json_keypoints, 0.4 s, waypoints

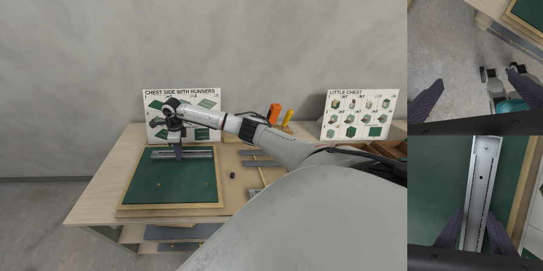R 561 -241 846, 0 0 -100, 79 -61 0, 45. L 330 240 1146, 0 0 -100, 0 -100 0, 128. Base. Head -39 41. Camera 136 -53 1361, 59 -47 -66, -63 -78 0
{"right": {"points": [560.7, -240.7, 966.2, 535.4, -220.8, 846.2, 586.7, -260.3, 846.3]}, "left": {"points": [329.9, 239.7, 1266.0, 330.0, 165.6, 1146.0, 329.8, 313.6, 1145.9]}, "base": [0.0, 0.0, 0.000], "head": [-0.676, 0.720]}

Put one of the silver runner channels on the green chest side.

{"right": {"points": [559.9, -239.2, 955.8, 538.4, -222.3, 835.8, 581.8, -255.5, 835.8]}, "left": {"points": [329.8, 239.7, 1265.9, 330.0, 165.6, 1145.9, 329.8, 313.6, 1145.8]}, "base": [-0.3, 0.0, 0.000], "head": [-0.671, 0.714]}
